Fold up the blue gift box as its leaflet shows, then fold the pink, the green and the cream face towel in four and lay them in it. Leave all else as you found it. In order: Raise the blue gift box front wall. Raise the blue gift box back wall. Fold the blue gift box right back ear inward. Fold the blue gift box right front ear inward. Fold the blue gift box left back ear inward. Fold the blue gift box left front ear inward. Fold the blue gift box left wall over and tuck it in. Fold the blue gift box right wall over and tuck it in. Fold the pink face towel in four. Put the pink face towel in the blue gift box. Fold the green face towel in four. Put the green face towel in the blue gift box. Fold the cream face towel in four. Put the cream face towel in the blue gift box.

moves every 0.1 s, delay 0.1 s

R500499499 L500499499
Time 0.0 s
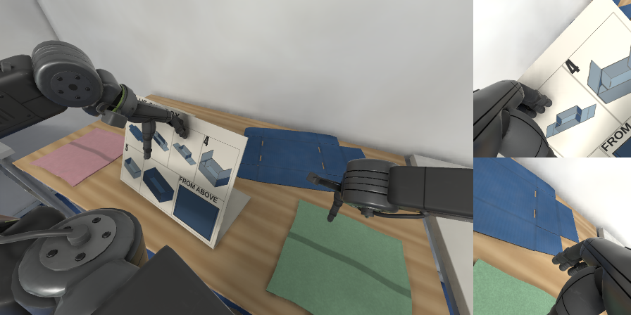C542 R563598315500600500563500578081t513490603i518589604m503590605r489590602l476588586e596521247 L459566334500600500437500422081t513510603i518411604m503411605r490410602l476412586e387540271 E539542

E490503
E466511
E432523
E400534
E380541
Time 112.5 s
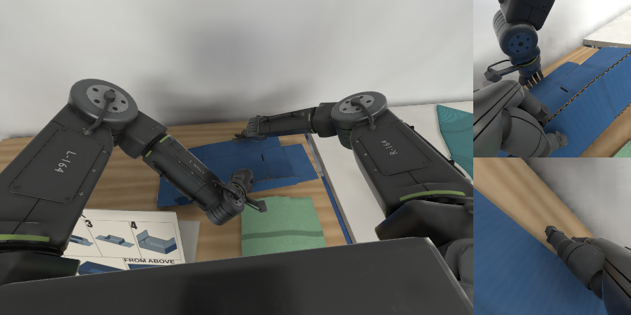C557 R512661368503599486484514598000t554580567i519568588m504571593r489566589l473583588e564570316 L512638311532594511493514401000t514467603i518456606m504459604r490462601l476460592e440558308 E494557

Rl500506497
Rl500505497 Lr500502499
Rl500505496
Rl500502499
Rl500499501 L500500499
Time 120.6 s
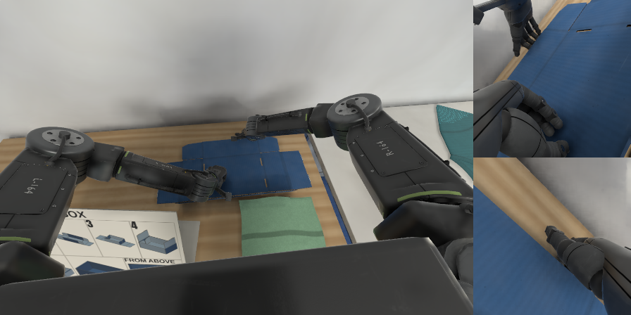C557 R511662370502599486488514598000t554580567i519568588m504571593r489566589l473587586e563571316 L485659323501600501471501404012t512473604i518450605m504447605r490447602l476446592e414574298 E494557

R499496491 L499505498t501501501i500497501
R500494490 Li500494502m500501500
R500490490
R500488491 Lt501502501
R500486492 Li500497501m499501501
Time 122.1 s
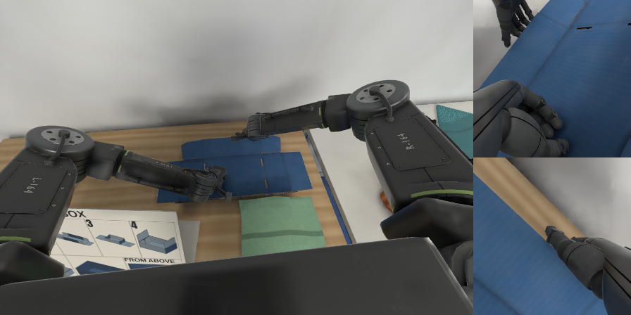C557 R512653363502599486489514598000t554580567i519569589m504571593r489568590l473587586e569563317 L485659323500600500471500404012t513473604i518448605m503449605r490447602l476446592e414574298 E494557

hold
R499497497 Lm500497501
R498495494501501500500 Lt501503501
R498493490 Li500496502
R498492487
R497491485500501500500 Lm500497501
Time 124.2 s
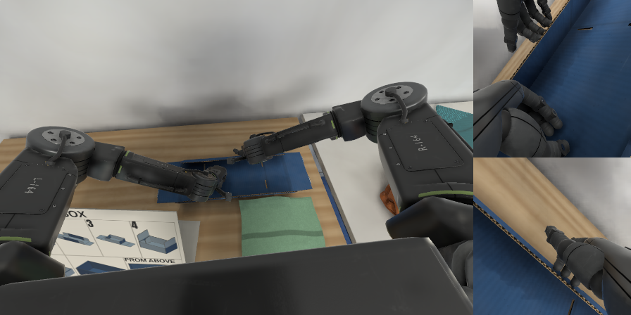C557 R510650339501599486490514599000t554580567i519568589m504573593r489568589l473587586e576563315 L485659323500600500471500404014t513473604i517447605m504447606r490447602l476446592e414574298 E494557

Rr500500501
Rm500498500r500498500 Lm499500500
hold
Li500497501
hold
R500502497 Lt499504501
R500503496 Lm501500500
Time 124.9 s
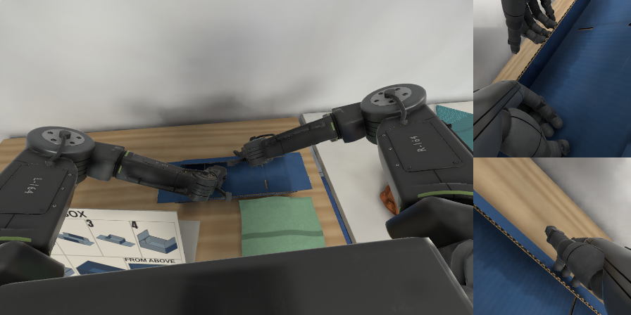C557 R510651339501599486490514599000t554580567i519568589m504573593r489567589l473587586e576564315 L485659323500600500471500404013t513473605i518447606m503448605r490447602l476446592e414574298 E494557

R500504495r500499500
R500504495 Li500498501
R500504495
hold
Li500498500
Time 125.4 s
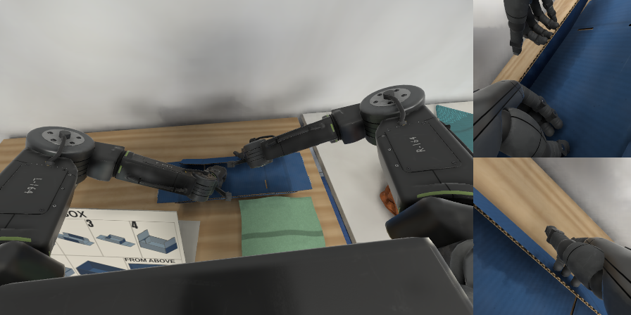C557 R510652338501599487490513599000t554580567i519568589m504574593r488568589l473587586e576565315 L485659323501600500471500404014t513474605i518448606m504448605r490447602l476446592e414574298 E494557

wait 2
R500502498
R500498502e498494502
R500492508e497490503
R500488515e497489503
R502486522 Li500499501
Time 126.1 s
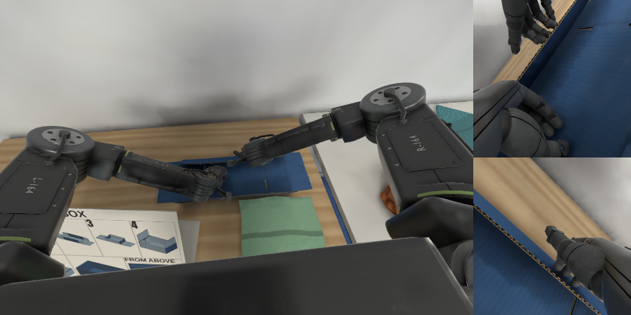C557 R510651339501599486490514599000t554580567i519568589m504573593r488567589l473587586e575563315 L485659323500600500471500404013t513473605i518447605m504448605r490447602l476446592e414574298 E494557

R504487528 Lm499500500
R508489532 Li499500500
R511490534
R516490534499500500500 Lt499504500
R522490531498500500500e506490499 Lm501500500
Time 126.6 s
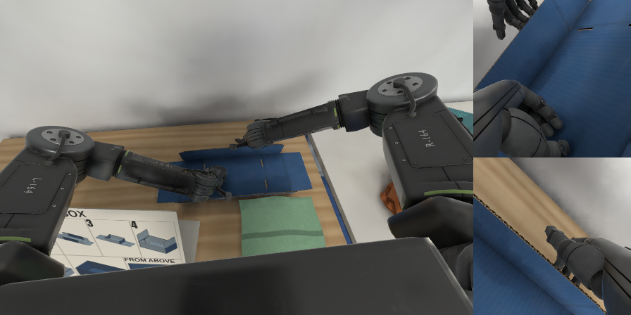C557 R512645351501599486490514598000t554580567i519568589m504571593r489567589l473587586e576559316 L485659323500600500471500404013t513474605i517447605m503448605r490447602l476446592e414574298 E494557

R527491526498500500500e509489498
R531490519498500499500 Lt499503501
R533490513498500499500 Li501500500
R533490507498500500500
R531491504497500500500
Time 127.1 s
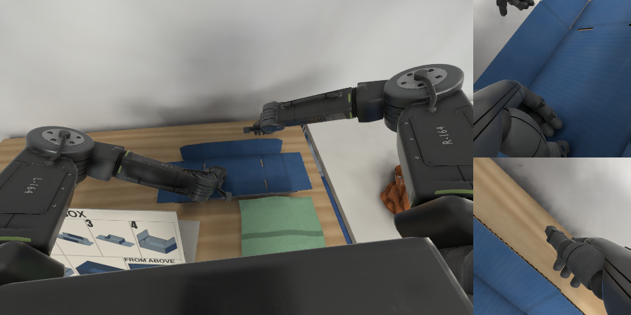C557 R523641361502598482490518598000t554580567i519568589m504571593r489566589l473587586e581554314 L485659323500600500471500404014t512474604i517447605m504448605r490447602l476446592e414574298 E494557

R527492501
R522492500
R514495498499500499500
Li500501501m499500500
hold
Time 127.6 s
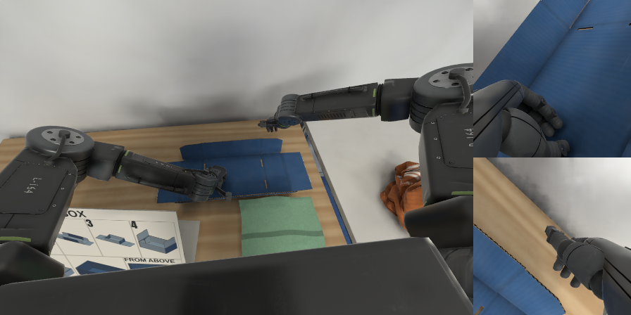C557 R535638362502598480490520597000t554580567i519568589m504571593r489566589l473587586e589551310 L485659323500600500471500404013t513474604i518447605m504448605r490447602l476446592e414574298 E494557

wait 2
Lt499502501
Ri500502501 Li500499500
Rt499502499i501514506m500508505r500503502
Rt497504498i502531506m500527508r499517507l499504498 Lm501500500
R500500500t494506496i503542497m500546500r498534506l497507495
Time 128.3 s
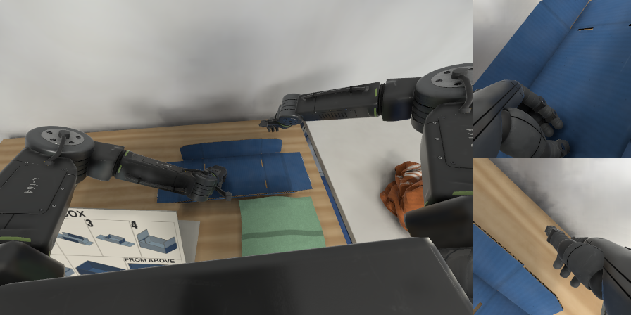C557 R535638362502598479490521597000t554581566i519576593m504575596r488568590l473587586e589551310 L485659323500600500471500404013t513473605i518448606m503448605r490447602l476446592e414574298 E494557

Rt494505497i502534491m500546489r497546494l495512490 Lt499503500i500500499
Rt495503498i501520489m500530485r498537487l495513489
Ri500508493m500513490l496511490
Rt499500501i500502498m500503497l498507492
Rt499496505i501495505m500484512r500494506l499502498
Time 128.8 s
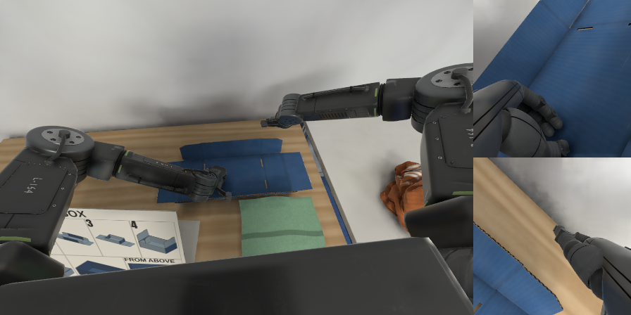C557 R535638362502598479490521597023t547587563i522617584m503627587r485619584l467601575e589551310 L485659323500600500471500404013t513473604i518448605m504448605r490447602l476446592e414574298 E494557

Rt496490511i502489510m500435516r502457518l502481513 Lm499500500
Rt489485514i502479515m501410485r505420499l509444511
Rt483483513i502483511m501427455r506423464l514431483
Rt485490505m501467455r505454451l511450460 Li500501501
Rt491494502i500493503 Lm500500501
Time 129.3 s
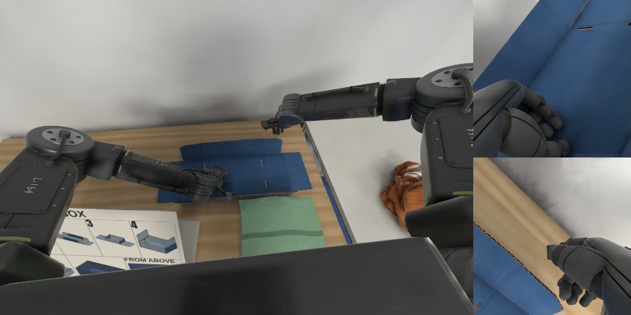C557 R535638362502598479490521597000t533571579i524598599m504534569r491535574l477537575e589551310 L485659323500600500471500404013t513473604i518448605m503448605r490447602l476446592e414574298 E494557

Rt498497500m500500494l503500482 Lt499503501
Rt500497502m500500495r500500495l501501495
R501501499499500500500t500498501i500499501r500501496
R504505499498500500500t500498500l500500499 Li500499500m501499500
R508510498497500500500t500499499
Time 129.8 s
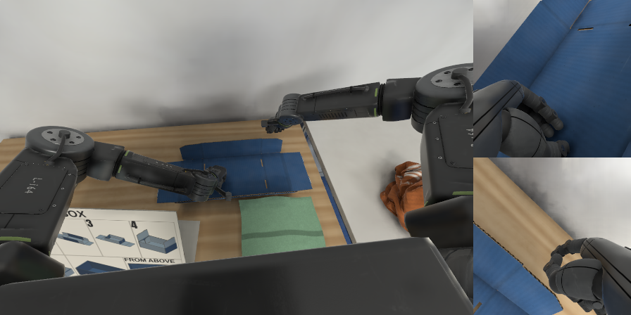C557 R535638362502598479490521597000t528566580i524593602m504533554r492531550l482531546e589551310 L485659323500600500471500404013t513474605i518449606m503448605r490447602l476446592e414574298 E494557

R511513497496500500500t500500499
R514514496494501499500 Lt499502501
R515514495493500499500 Li500499500
R515513493492500499500e504511497
R514511491491500499500
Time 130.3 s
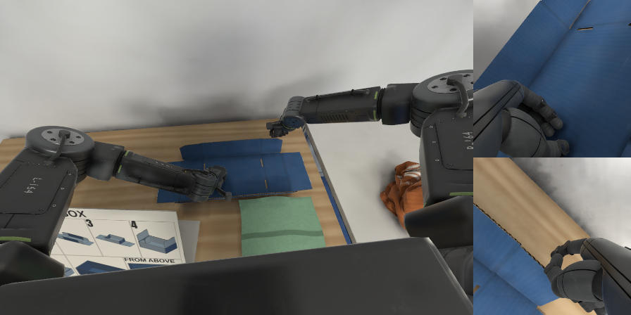C557 R541644361503596471491529595000t528566579i524593602m505533554r492532549l482531546e590554310 L485659323500600500471500404013t513473605i518448605m504448605r490447602l476446592e414574298 E494557

R511506487491500499500
R508500481492500499500 Lt499503501m499500500
R505494476494500499500
R502491472494500499500
R499490471 Lt499504501
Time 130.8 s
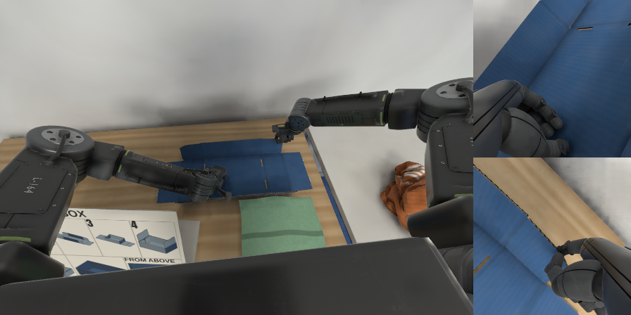C557 R545645353504592461491539591000t528566578i524593602m505533554r492532549l482531546e594555307 L485659323500600499471500404012t513473605i518448605m503448605r490447602l476446592e414574298 E494557

R495492469496500500500
R490493470497502500500i500499500
R485493472498504500500 Lt499504500i499500500
R479492477499506500500i500498501e495494504
R475492482499507500500i500498501
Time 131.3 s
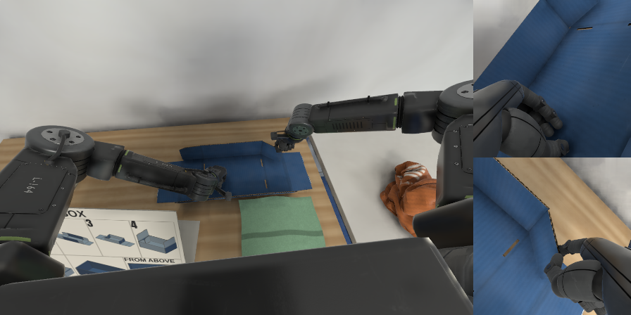C557 R542641341503590457494543590000t528566579i524594601m505533554r492532549l482531546e598553304 L485659323500600499471499404013t512473604i517448605m503448605r490447602l476446592e414574298 E494557

R471492487499508500500i500497501 Lm501500500
R470494492499508500500
R470495497500507500500i501498501 Lt500503501i500499501
R470496501500507500500 Li501499501
R472497504500506500500
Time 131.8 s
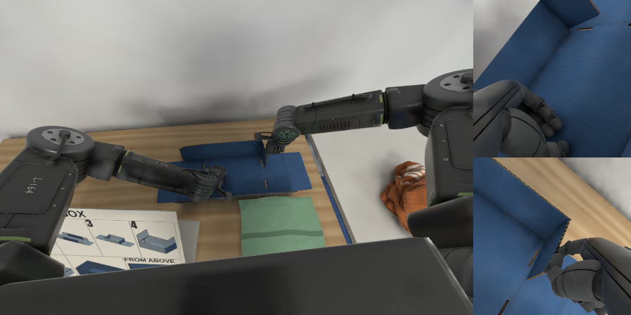C557 R530639337498590456504544590000t528566579i523592602m505533554r492532549l482531546e592552308 L485659323500600500471500404013t512474604i517449605m504448605r490447602l476446592e414574298 E494557

R473498506500506500500 Lt500503501
R476500507500506500500i502500500
R478502508501506500500
R481503508501505500500
R484503508501505500500i501501499e483501507
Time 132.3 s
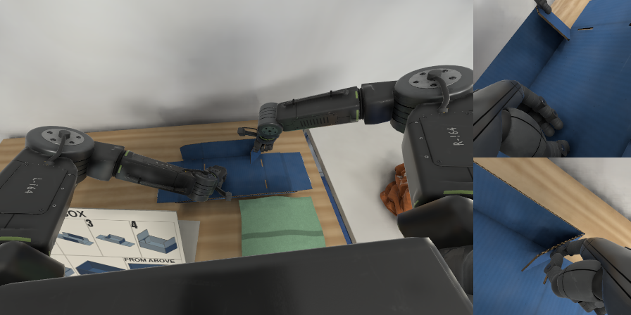C557 R519639340494590456513544589000t528566579i524591603m505533554r492532549l482531546e583554313 L485659323500600500471500404013t513474604i518448605m504448605r490447602l476446592e414574298 E494557

R488502506 Li500498500
R493501504500502501500
hold
R499500500 Lt499503501
R500500499500500500500
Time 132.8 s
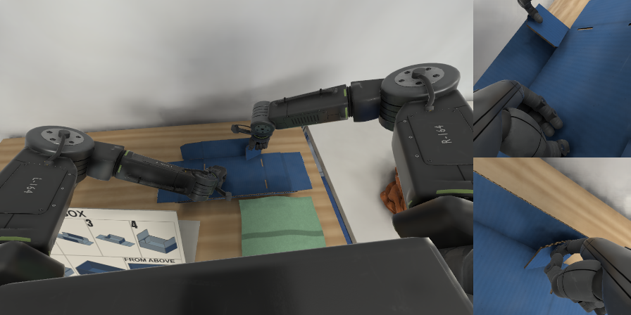C557 R516639342492590457516544588000t528566579i525592602m505533554r492532549l482531546e578554315 L485659323500600500471500404013t513473604i518448605m504448605r490447602l476446592e414574298 E494557

Li500499501
Ri500501499
R505498497500498500500
R511496493499496500500i500501500
R518495491499494500500i499500500
R521495490499493500500
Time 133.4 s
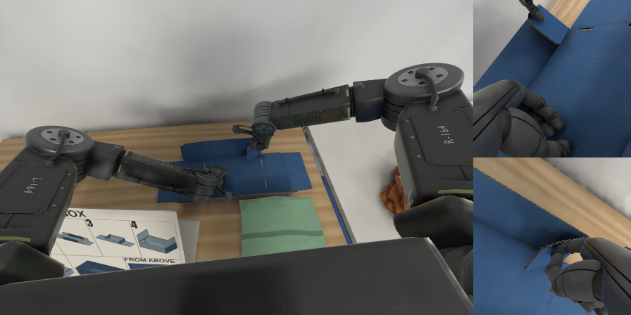C557 R517639341493590456515544589000t528566579i525592601m505533554r492532549l482531546e580554314 L485659323500600500471500404013t513473605i518448606m504448605r490447602l476446592e414574298 E494557

R523495491499492500500i500501500
R523496492498491500500
R524497494498490500500i501500500
R525497494498489500500 Li500498500
R526497494498488500500
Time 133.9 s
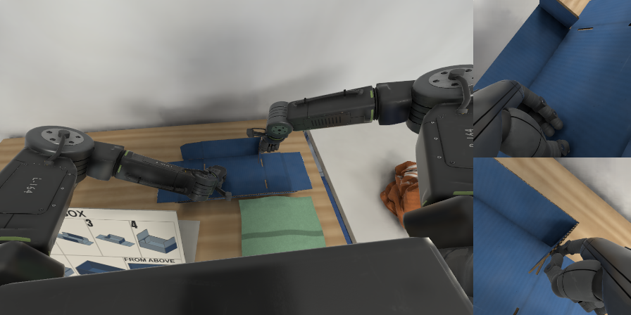C557 R527637337498589454504546589000t528566579i524593602m505533554r492532549l482531546e589552310 L485659323500600500471500404013t513473605i518448606m504448605r490447602l476446592e414574298 E494557

R526497492498488500500e519494488
R526496489498487499500
R527495485499487499500
R527494481498486499500
R526495478498486500500
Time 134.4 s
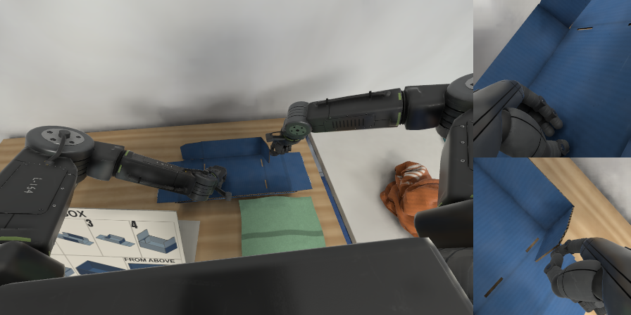C557 R539636334507588453488548587000t528566579i525592602m505533554r492532549l482531546e599550304 L485659323500600500471500404013t513473605i518448605m504448605r490447602l476446592e414574298 E494557

R525495477498485499500
R523496476498485499500 Lt500504500
R520497475497485499500e521504479
R518498474497485499500e520505478
R517498474497485499500 Lt500504501
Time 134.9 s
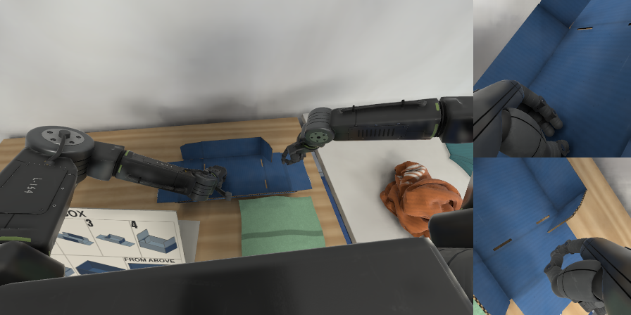C557 R550634324518587453469550581000t528566579i525592602m505533554r492532549l482531546e609549294 L485659323500600500471500404013t513474604i518448605m504448605r490447602l476446592e414574298 E494557

R516498473497484498500 Lm499499500
R514499472497484498500
R512500471497484498500e513507480 Lt500503501
R511500469498484499500
R510501468499484499500
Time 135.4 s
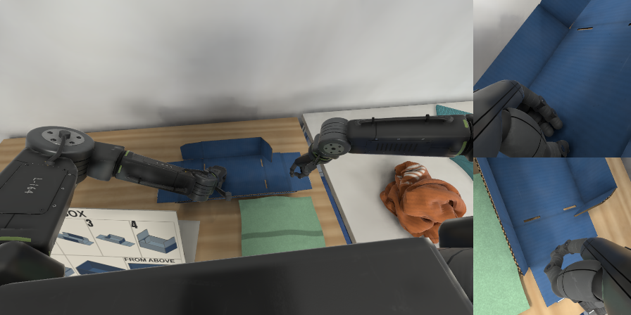C557 R557633313530585456453553570000t528566579i525592602m505533554r492532549l482531546e616551285 L485659323500600500471500404013t513474604i518448605m503448605r490447602l476446592e414574298 E494557

R508504467499484499500
R504509469499485500500 Lt500502501i500498501
R498517479499489500500e501511497
R493523492
R490520513500501500500
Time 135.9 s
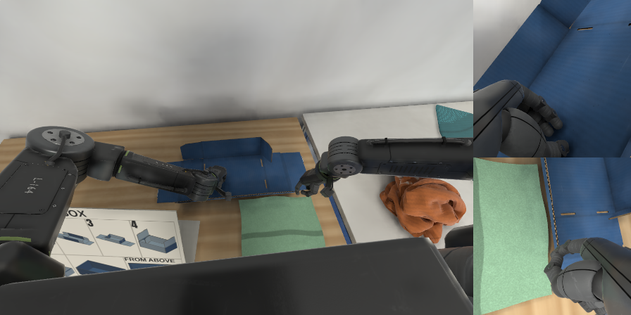C557 R560636300540584463439554557000t528566579i525592602m505533554r492532549l482531546e620554278 L485659324500600500471500404013t512473604i518448605m503447605r490447602l476446592e414574299 E494557

R490512529500507500500 Lt500503501
R489504534501511501500
R488500530502514501500i499500500 Li500498501
R486498522502515501500
R484497515501516501500i499500500 Lt500502501
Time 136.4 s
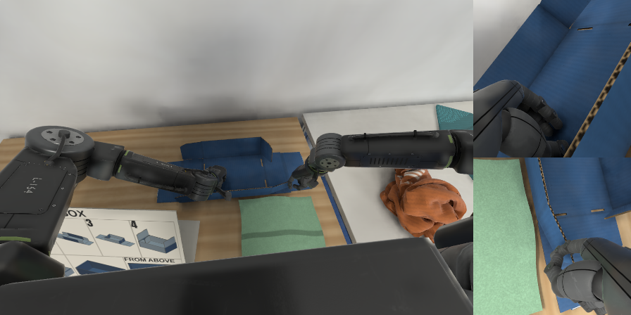C557 R556641309536584460444554563000t528566579i525591602m505533554r492532549l482531546e615557286 L485659324500600500471500404013t512474604i518448605m503447605r490447602l476446592e414574298 E494557

R482496510501516500500
R481496506501516500500i500501500
R480496504501515500500
R479496503500514500500i501502500
R478495502500514500500i501503499
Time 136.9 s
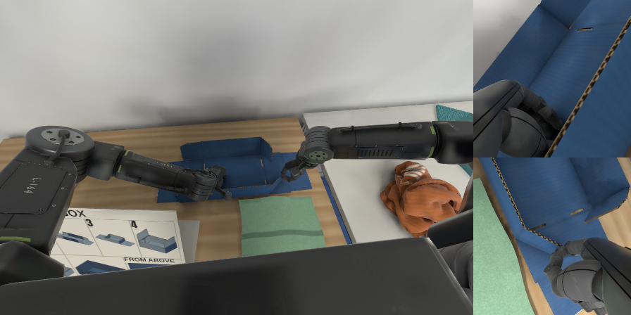C557 R549640314525585453460553575000t528566579i523590603m505533554r492532549l482531546e611558292 L485659324500600500471500404013t512473605i517448606m503447605r490447602l476446592e414574298 E494557

R478495501500514500500i501504499
R478495499500513500500e488500513
R477496497500513500500i501503499e486497515
R476496495500512500500i502503499e483498516
R474495493500512500500i502503498e484500515 Lt501503500i500497500
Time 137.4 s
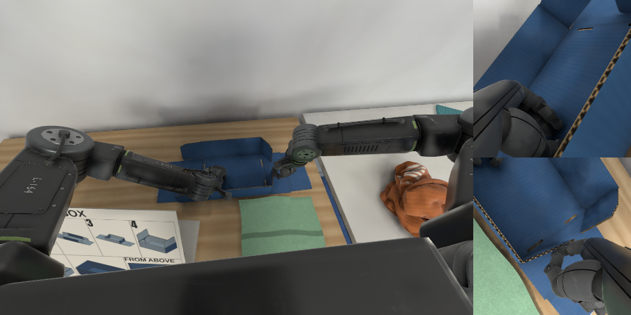C557 R539638314515585449476553581000t528566579i524594602m505533554r492532549l482531546e605559298 L485659324500600500471500404013t512473605i517448606m503447605r490447602l476446592e414574298 E494557

R473495490500511500500e484503514
R474496487500510501500i501501499e485504512
R476498485500508500500i501500500e484505512
R478500484500506500500i501498501e484506511
R481502483e485506510 Lt501503501
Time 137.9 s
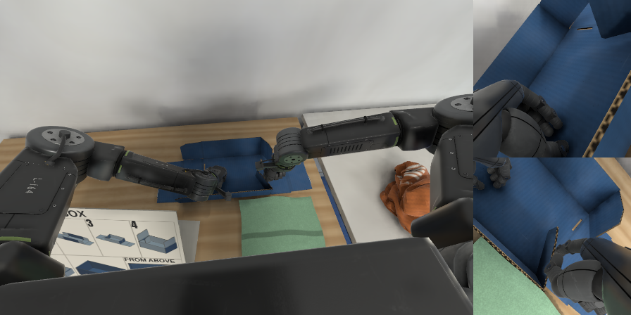C557 R529637310507585447489553584000t528566579i524595601m505533554r492532549l482531546e598559303 L485659323500600500471500404013t512473604i518448605m503447605r490447602l476446592e414574298 E494557

R484503484e486501510
R490503489i501499500
Ri501499500
Ri501498500
R499500499
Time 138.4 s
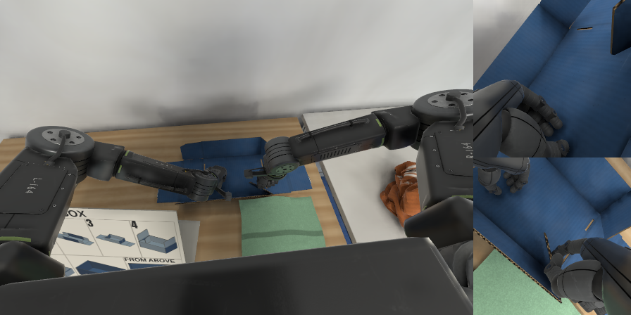C557 R523638304506585447492553584000t528566579i524593602m505533554r492532549l482531546e593560307 L485659323500600500471500404013t513473604i518448605m503447605r490447602l476446592e414574298 E494557

Li501498501
Ri500498501
Ri500499501
Li500498501
hold
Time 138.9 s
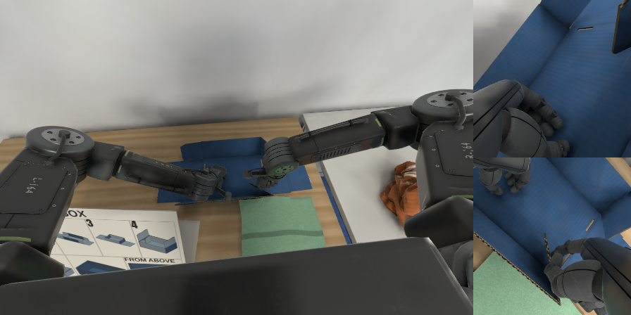C557 R523638304505585447492553584000t528566579i524591602m505533554r492532549l482531546e593560307 L485659323500600500471500404013t513474604i518448605m503447605r490447602l476446592e414574298 E494557

R499500499
Lt500502501
Ri500501500
hold
Lt500502501
Ri500501499
R503499503501499500500i500501499 Li499498501
R510498508502497501500
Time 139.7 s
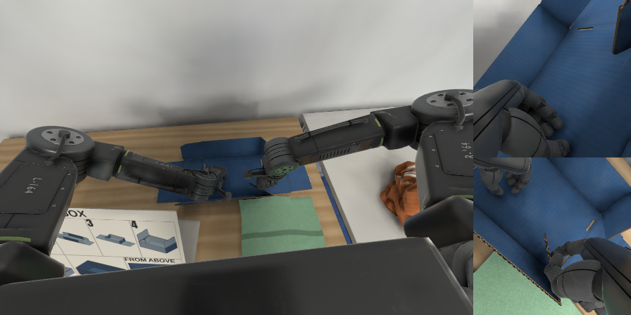C557 R523638304505585447492553584000t528566579i524592602m505533554r492532549l482531546e593560307 L485659323500600500471500404013t513473605i518448605m503447605r490447602l476446592e414574298 E494557

R518496512504494501500i500500499 Lt500503501
R525495513505492501500i500499500
R529495510507490501500
R531496507509490502500
R526496507511489502500 Li500498500
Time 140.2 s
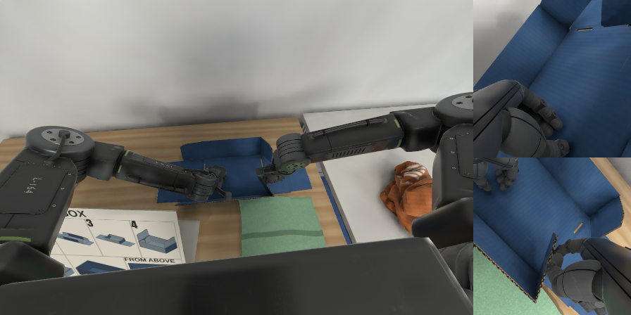C557 R530636309508588452484548586000t528566579i524593601m505533554r492532549l482531546e601558302 L485659323500600500471500404013t512473605i517448606m503447605r490447602l476446592e414574298 E494557

R516495509513490503500
R506494513513490504500
R499493518513491504500e508497492 Li501498500
R495492521512492504500e503496497
R492492523512492504500e501496500 Lt501504500
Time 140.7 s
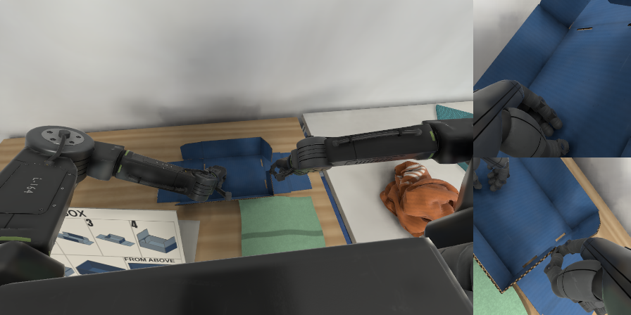C557 R537635314510595470468531590000t528566579i524592601m505533554r492532549l482531546e609556294 L485659324500600500471500404013t512473605i517447605m503447605r490447602l476446592e414574299 E494557

R489492522511493504500e497498503
R487493521510494504500
R488494516507496503500 Li500500501
R492496509
hold
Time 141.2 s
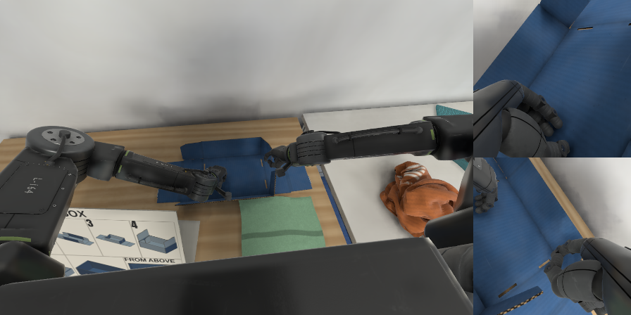C557 R533632324507599486458516589000t528566579i524592601m505533554r492532549l482531546e608556295 L485659324500600500471500404014t513474604i518447605m503447605r490447602l476446592e414574298 E494557

hold
Lt500502501i499499500
hold
R499500500 Li499498500
Rt499494507i499500501m500500503r500500501
Rt497476521i497499502m500501520r500496509l501498503 Lt501502501
Rt492451527i495498502m499522544r499505536l501498522
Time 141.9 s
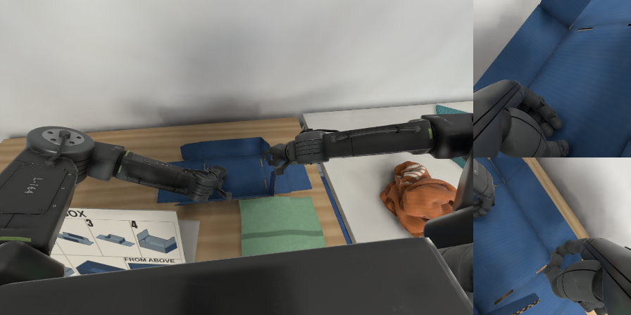C557 R532631325506599487458514589000t527563582i524593602m505533556r492532550l482531546e608556295 L485659323500600500471500404013t512473604i517447605m503447605r490447602l476446592e414574298 E494557

Rt489436519i495497502m499550547r498535552l498518542 Li500500501
Rt488445506m499549531r498559542l493549539 Lt501503501
Rt491465497m500534509r499554518l494559518
Rm500518499l498538501
Rr499511498l500516494
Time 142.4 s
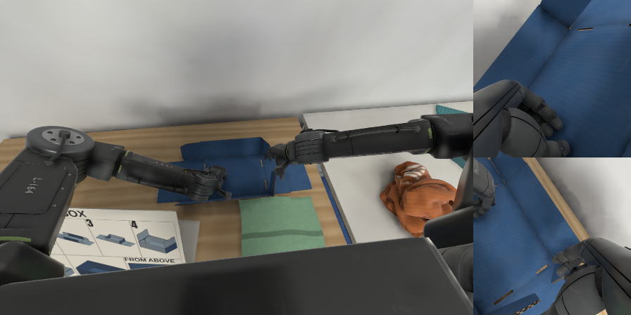C557 R532631325506599487458514589081t514493604i518590604m504582606r490583604l476578590e608556295 L485659324500600500471500404013t512474605i517448606m503447605r490447602l476446592e414574298 E494557

Rl500506497 Li500499500
R499500500t500503501i500496501m500495500r500497500l500498501 L498505499
R497500503501500500500t500510501i500490501m500488500r500490500l500493503 L498505502
R495501506502499501500t500511501i500488501m500487500r500489500 L498504505
R493501510t500512500i500488500m500488500r500489500l500494503 L498504509
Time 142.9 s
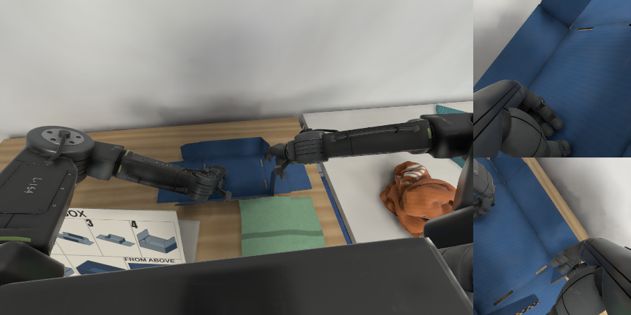C557 R532631326506599488458514589074t513496605i518582605m504581605r489582603l477581589e608556296 L485659324500600500471500404014t513475605i517448605m503447605r490447602l476446592e414574298 E494557

R492501512502499501500t500511500i500488500m500488500r500489500l500492502 L497504511i501499500
R491501514503499501500t500512500i500488500m500488500r500489500l500487502 L497504514t499497499
R490502515503499502500t500513500i500488500m500488500r500489500l500486501 L497504516t497493499i500501500
R489502516504499502500t500511500i500488500m500488500r500488500l500488500 L497504517t496490498
R489502517t500510500i500488500m500488500r500488500l500489500 L497504517t496488498
